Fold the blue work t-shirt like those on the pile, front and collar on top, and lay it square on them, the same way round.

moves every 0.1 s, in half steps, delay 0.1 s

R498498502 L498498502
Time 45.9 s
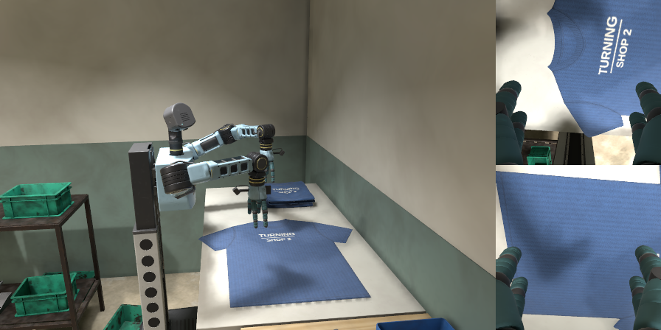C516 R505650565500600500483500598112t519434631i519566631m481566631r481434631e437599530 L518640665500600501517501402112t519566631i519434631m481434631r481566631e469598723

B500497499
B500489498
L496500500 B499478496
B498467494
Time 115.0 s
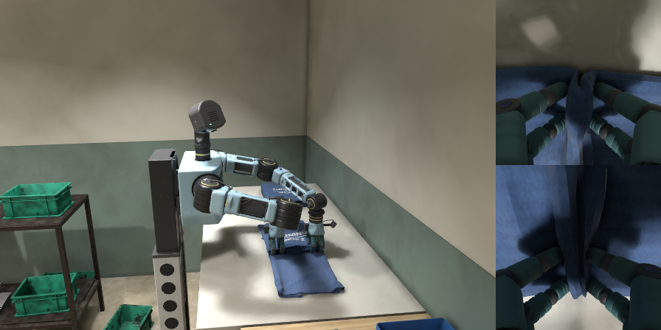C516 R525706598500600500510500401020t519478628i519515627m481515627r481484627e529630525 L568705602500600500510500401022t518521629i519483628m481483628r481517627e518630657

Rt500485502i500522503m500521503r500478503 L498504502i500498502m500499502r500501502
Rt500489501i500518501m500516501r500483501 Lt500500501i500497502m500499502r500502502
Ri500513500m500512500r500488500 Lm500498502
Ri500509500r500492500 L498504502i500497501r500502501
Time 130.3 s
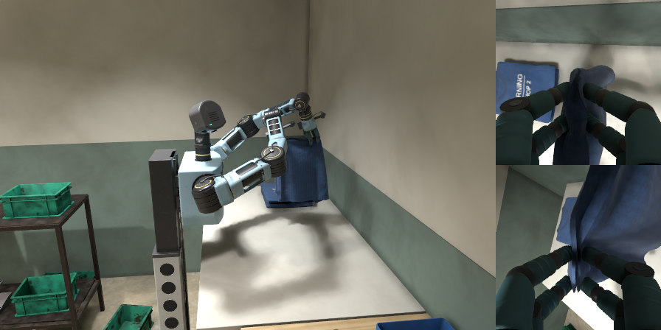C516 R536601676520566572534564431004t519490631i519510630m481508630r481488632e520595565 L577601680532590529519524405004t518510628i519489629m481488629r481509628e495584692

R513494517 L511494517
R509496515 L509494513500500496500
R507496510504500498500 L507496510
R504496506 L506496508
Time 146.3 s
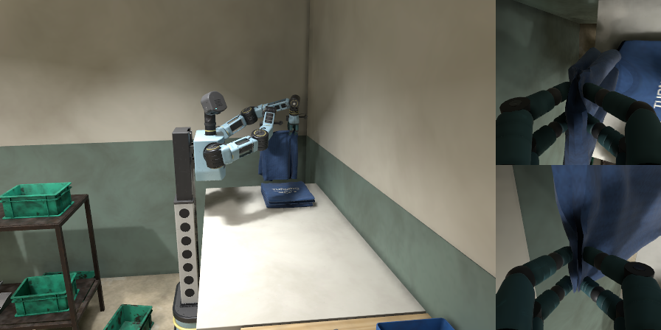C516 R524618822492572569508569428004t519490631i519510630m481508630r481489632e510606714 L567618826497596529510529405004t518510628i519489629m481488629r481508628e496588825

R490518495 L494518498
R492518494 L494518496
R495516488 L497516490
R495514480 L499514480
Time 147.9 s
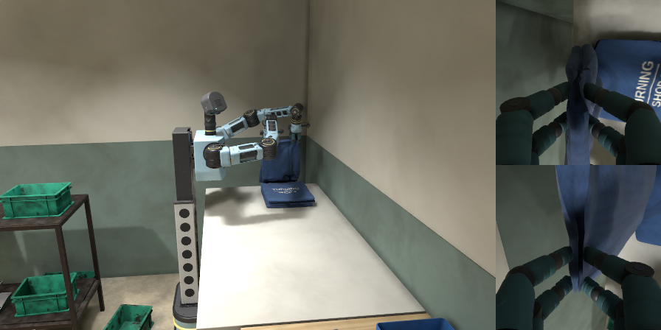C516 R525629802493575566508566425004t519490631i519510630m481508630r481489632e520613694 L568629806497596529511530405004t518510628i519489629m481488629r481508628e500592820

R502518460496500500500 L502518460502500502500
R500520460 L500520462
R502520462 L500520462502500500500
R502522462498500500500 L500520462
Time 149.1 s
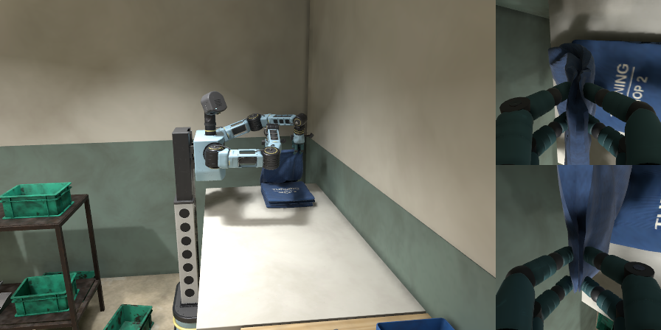C516 R527641783494578562510563423004t519490631i519510630m481508630r481489632e523621676 L570641788498595532511532406004t518509628i519489629m481488630r481508628e506597809

R499520478 L499518480500500498500
R501516484 L499516484
R501514486498500498500 L499512486500500498500
R499510490 L499510490
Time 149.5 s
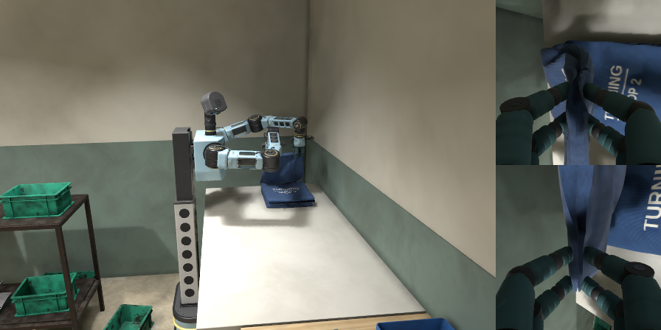C516 R527645779495578562510562422004t519490631i519510630m481508630r481489632e522623672 L571645784499595533511532406004t518509628i519489629m481488630r481508628e507598808

R498508492 L498506492500500498500
R498504494 L498504494
R498502496
L496500498
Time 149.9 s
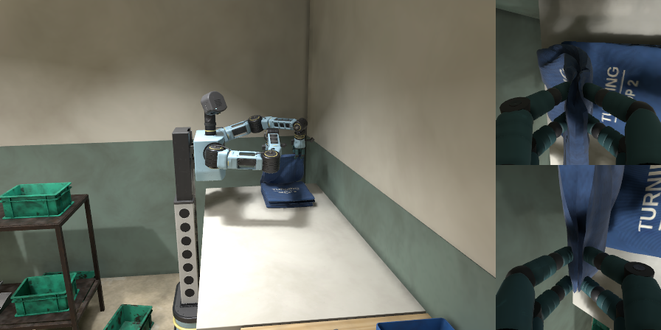C516 R527647778496579561511561422004t519490631i519510630m481508630r481489632e522623671 L571647783499595533512532406004t518509628i519489629m481488630r481508628e507599807

hold
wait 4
R498500500 L498498502
hold
hold
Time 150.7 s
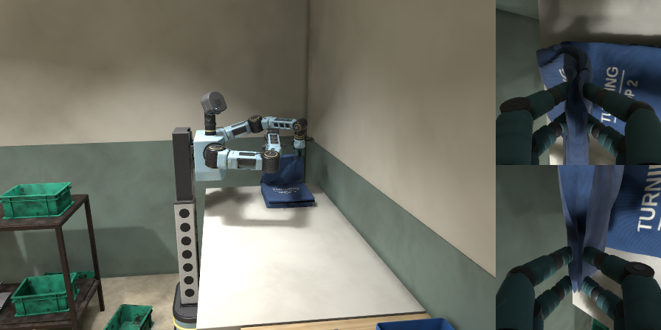C516 R528647778496579561511561422004t519490631i519510630m481508630r481489632e522623671 L571647783500595532512532406004t518509628i519489629m481488630r481508628e507599807

hold
L496500500
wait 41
R498500498502500498500 L498500498
R498502496 L498502496502500498500
R498506492 L498504492
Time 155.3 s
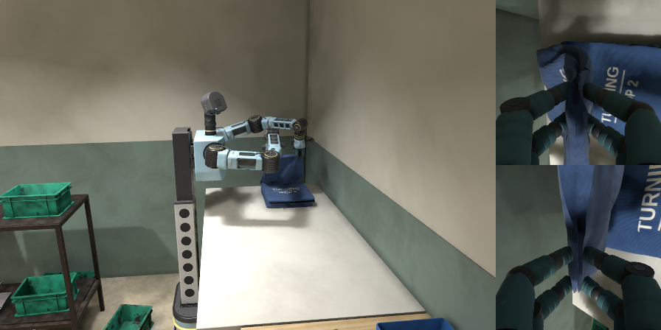C516 R528647778496579561511561422004t519490631i519510630m481508630r481489632e522623670 L571647783500595532512532406004t518509628i519489629m481488630r481508628e507599807

R499508490500500498500 L497508488
R499512486 L497512486502500498500
R499516482498500496500 L499516482
R499520476 L499520478500500496500
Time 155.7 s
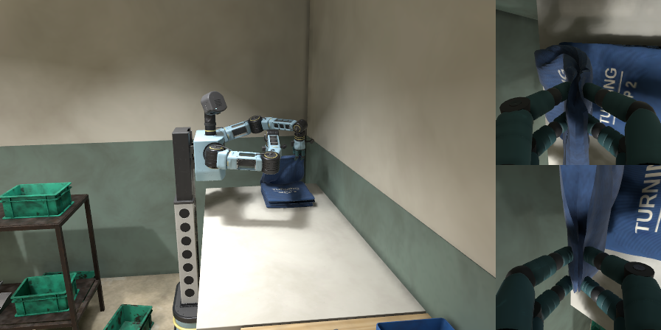C516 R528649776497579562512562422004t519490631i519510630m481508630r481489632e522624669 L571649781501594533512533406004t518509628i519489629m481488630r481508628e507599806

R499522474498502496500 L500522472500500496500
R500526470498502496500 L500526468500500494500
R502530466498500494500 L500528466502500494500
R502532464498500494500 L500532466502500492500
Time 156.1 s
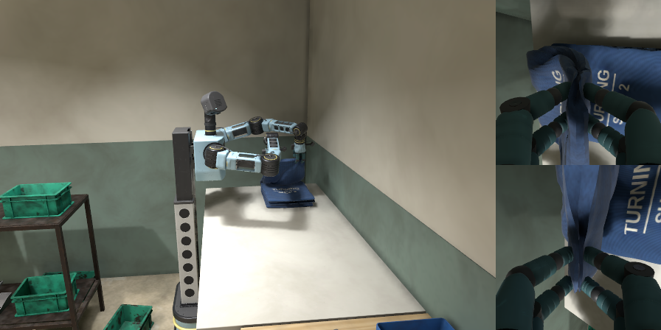C516 R528653772499579561513561422004t519490631i519510630m481508630r481489632e521626664 L572653777503594534513533407004t518509628i519489629m481488630r481508628e508601804

R502532464498500494500 L500532464502500492500
R502534464498500494500 L500532464500500492500i500533478
R502534464498500494500 L500532464500500492500
R502532464500500494500 L500534466500500492500
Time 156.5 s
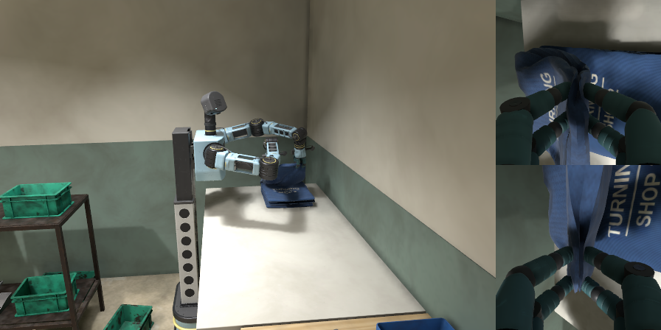C516 R529658766502580561515560421004t519490631i519510630m481509630r481489632e519629658 L572658771506593535514534407004t518509628i519489629m481488630r481508628e509603800

R502532466500500494500 L502534464502500492500
R502532466498500494500 L502534464502500492500
R502534466498500494500 L500532464500500492500
R502534466 L500532466500500492500m500534477
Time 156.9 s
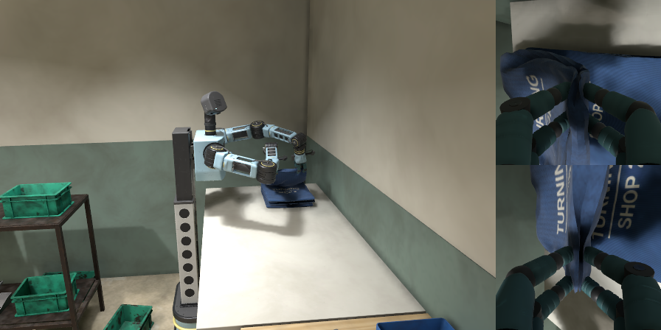C516 R530665759505580560517559421004t519490631i519510630m481509630r481489632e516631651 L573665764511593536516534407004t518509628i519489629m481488630r481508628e510606796

R502534466500500494500 L500532466501500490500
R500534466500500494500 L502534466501500490500
R502532464500500494500 L502534466501500490500
R502534464500500494500 L500532466501500490500
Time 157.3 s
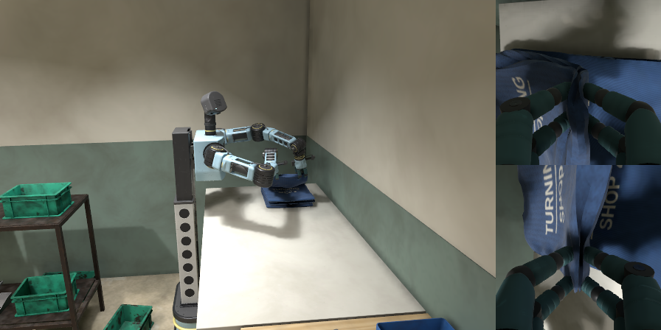C516 R531671753508579560519558421004t519490631i519510630m481509630r481489632e513634645 L574671758516592537518534408004t518509628i519489629m481488630r481508628e510610791

R504534466 L500534466501502490500
R502534466500500494500 L500532466501502488500
R502532468 L500534468501500488500
R502534466500500494500 L500534468501500488500
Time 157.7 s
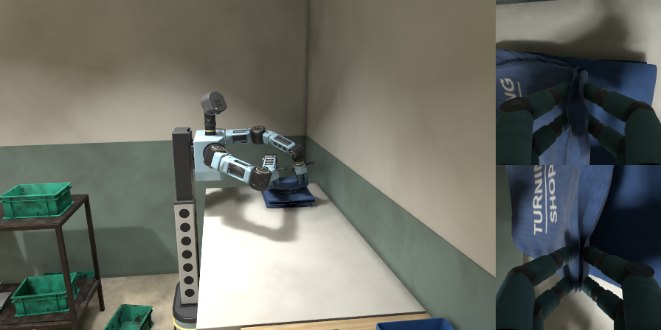C516 R531676748510579561521558421004t519490631i519510630m481509630r481489632e509636639 L574676752520591537519533408004t518509628i519489629m481488630r481508628e510613786

R502534468 L500534468501500490500
R502532470500500494500 L500530468501500490500
R501528474 L502528472501500490500
R499524476500500496500 L501524478500500492500
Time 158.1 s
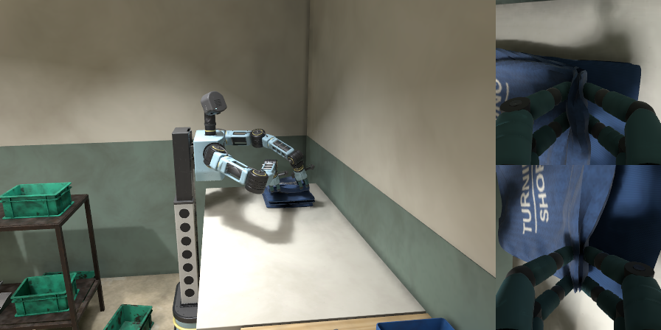C516 R532682742512578561523558422004t519490631i519510630m481509630r481489632e504637634 L575682747526589537521533408004t518509628i519489629m481488630r481508628e510617781

R499520480 L499522482500500494500
R499516484 L499516484500500494500
R499512488500500498500 L499514488
R498510492 L498510492
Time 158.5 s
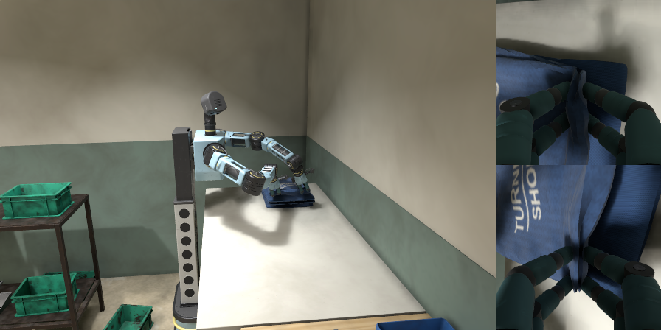C516 R533687737513578561524558422004t519490631i519510630m481509630r481489632e501638631 L575687742530587538523532408004t518509628i519489629m481488630r481508628e509620776

R498508496 L498506496500500498500
R500504498498500498500 L498504498r500470480
hold
hold
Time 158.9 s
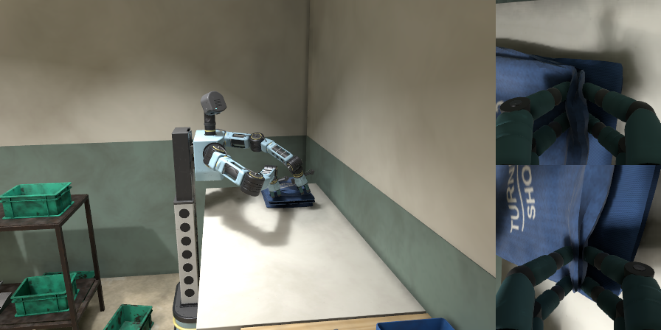C516 R533688736514578561524557422004t519490631i519510630m481509630r481489632e500638630 L575688741531587538523532408004t518509628i519489629m481488629r481509628e508621774

R498500500
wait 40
R498498500 L498500500
R498496498500502500500 L498498498498502498500
R498492496 L498494496
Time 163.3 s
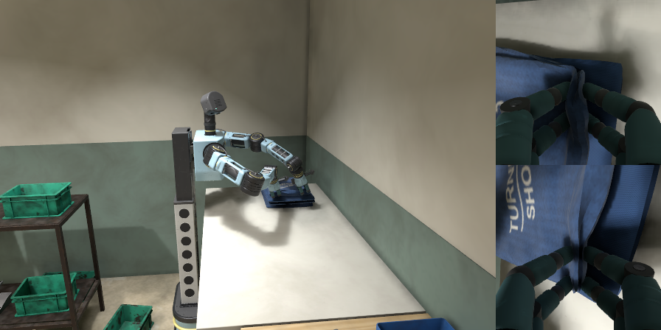C516 R533688736514578561524557421004t519490631i519510630m481509630r481489632e500638630 L575688741531587538523532408004t518509628i519489629m481488629r481509628e508621774

R498490494 L498492494498500498500
R498490492 L496492492498498496500
R497494490 L497494490
R497496490 L497496490500500494500
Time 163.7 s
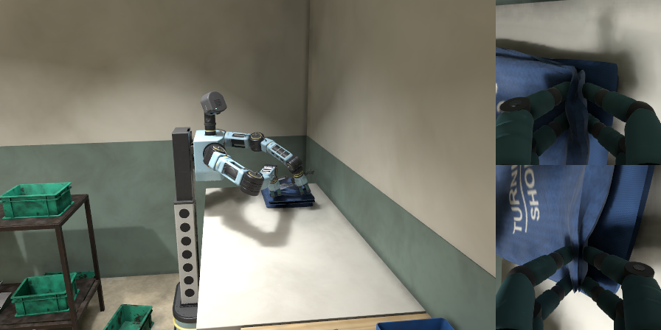C516 R533687734515578561523557421004t519490631i519510630m481509630r481489632e500637629 L575687739533587538524531408004t518509628i519489629m481488630r481508628e508621774

R497498490 L497498490500500494500
R497498488502498500500 L497498488500500494500
R497500486 L497498488500500494500
R499500486 L497500486500500492500
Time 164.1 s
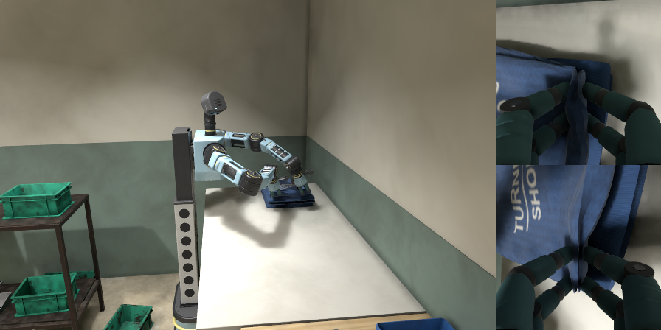C516 R533687732514578561524557422004t519490631i519510630m481509630r481489632e498637628 L575687737535586538524531408004t518509628i519489629m481488630r481508628e507620773

R499500486 L497500486500500492500
R499500490 L497500490500500494500
R496500494502500500500 L496500496500500496500
hold
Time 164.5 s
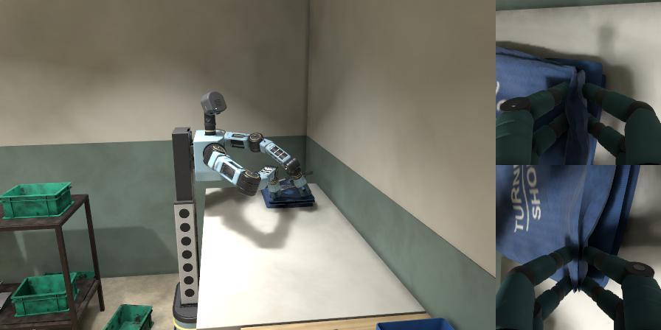C516 R533687730514577562524558422004t519490631i519510630m481509630r481489632e496636626 L575687734538584538526530408004t518509628i519489629m481488630r481508628e507621771

L498500500
hold
hold
hold
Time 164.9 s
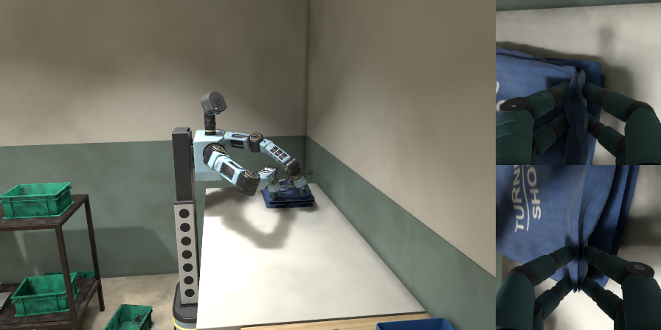C516 R533687730514577562524559423004t519490631i519510630m481509630r481489632e495636625 L575687734539584538526530408004t518509628i519489629m481488630r481508628e507621770

hold
R498498500 L496498502
R498496498t500522488i500469481m500470481r500534478 L496496500t501486493i500527484m500528484r500477486
R498494498t500504496i500490494m500491494r500512492 L496494500t501500499i500508495m500510495r500495497
R496494498t499496500i500502500m500504500r500499498 L496494500t500510503i500493501m500494501r500510503
R496494498t499483500i500517501m500518501r500484499 L494494500t500517503i500484501m500485501r500518503
R496494498t499482500i500519500m500521501r500482499 Lt500517502i500481502m500484501r500519502
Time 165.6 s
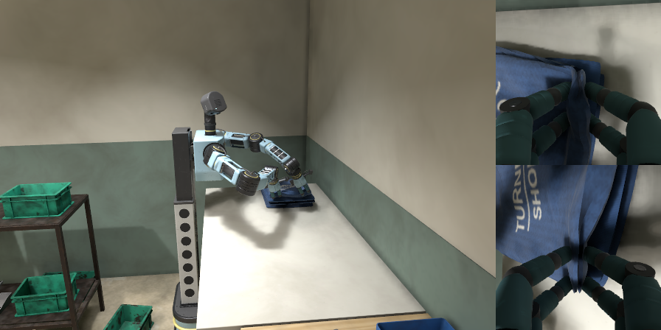C516 R533686729514577562524559423008t519488630i519512630m481510630r481488631e495635625 L575686734539584538525530408008t519513629i519489629m481486630r481511629e507620770

R496494498t500485500i500516500 L496494500t500510501i500488501r500513501
R496494498t500496500i500505500m500506500r500495500 L496494500t500502500i500496500m500496500r500504500
R498492498t500502500m500499500 L494492500
R496490496i500498500r500502500 L492488500t500497499i500505499m500505499r500495499
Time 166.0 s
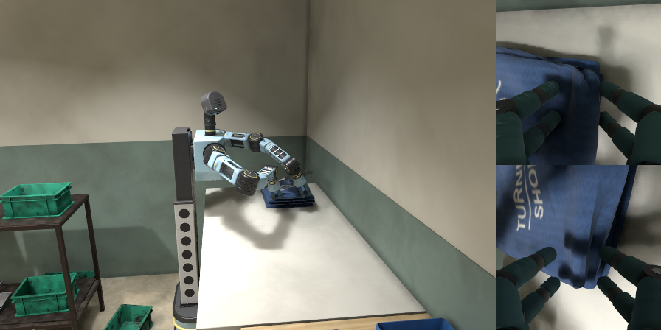C516 R532686728514577563524559423042t518470631i519529631m481529631r481471631e494635624 L575686733539584538526530408039t518528631i519473631m481472631r481528631e507620770

R497484490 L488482495t500493498i500512497m500512497r500488497
R495478486r500501500 L486474493t500489498i500517496m500517496r500483496
R493474484 L486470491t500492499i500511498m500512498r500488498
R491472483 L486468491t500506502i500491503m500492503r500508503
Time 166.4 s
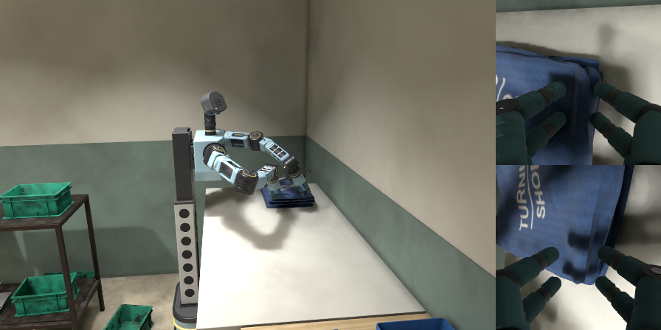C516 R532683727514577562524559423038t518473631i519527631m481527631r481473631e493634623 L573683732539584538526530408022t518521629i519483628m481482629r481518629e507618771

R493470486 L486468491t500509502r500513503
R495468488t500495500i500504500m500505500r500496500 L488466493
R495468490 L488466495t500507501i500490501m500490501r500510501
R495468490t500494500i500506500m500506500r500494500 L488466495t500505500
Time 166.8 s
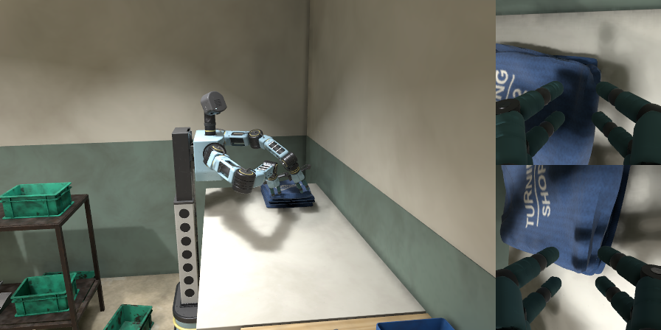C516 R531678724514577563524559423039t518472631i519528631m481527631r481473631e490631620 L572678730539584538526530408034t518526631i519476631m481476631r481524631e507615771

R497468490t500494500i500506500m500507500r500493500 L490466495t500509500i500490500m500490500r500510500
R496468492t500495500i500506500m500506500r500493500 L492466496t500504500i500495500m500495500r500505500
R496474494t500493500i500508500m500508500r500492500 L494472498t500509500i500490500m500490500r500510500
R496480498 L494480500
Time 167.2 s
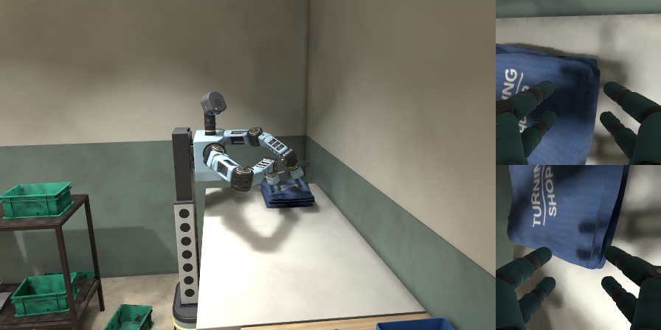C516 R531673722514577562524559423052t518466631i519533631m481534631r481467631e489629619 L570673729539584538526530408049t518533631i519468631m481468632r481532631e506612771

L496490502
hold
hold
hold
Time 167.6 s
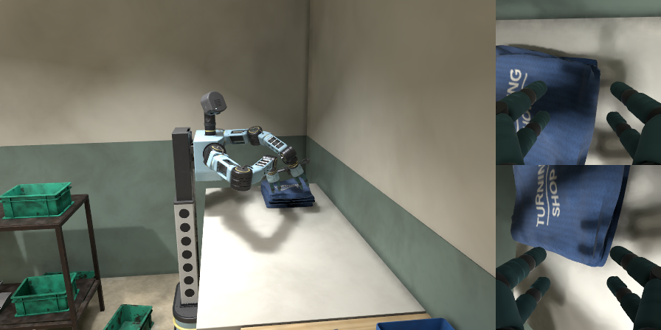C516 R531670721514577562524559423064t518460631i519540631m481540631r481460631e488628619 L570669729539584538526530408064t518540631i519460631m481460632r481540631e506611771

hold
hold
R498498504 L498498504
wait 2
L496500504
R498500502
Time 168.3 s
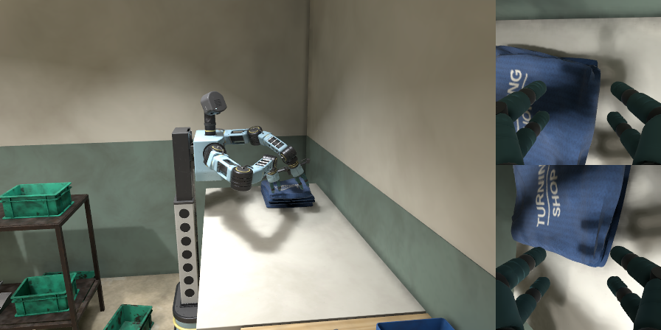C516 R531670721514577562524559423064t518460631i519540631m481540631r481460631e488628619 L570669729539584538526530408065t518540631i519460631m481460632r481540631e506610771

hold
Rt500497500i500503500m500503500r500497500 L498498502t500503500i500497500m500498500r500502500
R498498502 L498494502
R498494500t500496500i500504500m500504500r500496500 L496490504t500503500i500496500m500496500r500504500
R498490498500500498500 L496484504498502500500t500502500
